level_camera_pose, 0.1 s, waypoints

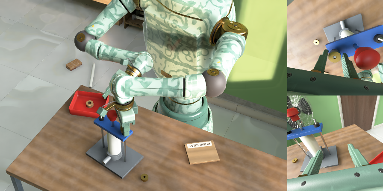R -114 1236 1226, -59 31 -75, -79 0 62, 64. L -58 1187 1031, 0 100 0, -32 0 95, 35. Base. Camera 1394, 1 70 71, 100 -1 0
R472809556441531425421500562064 L485797508500600500468500595035 B500500500

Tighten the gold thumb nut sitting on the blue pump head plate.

R472809556442531425421501561064 L485797507499600500444500583035
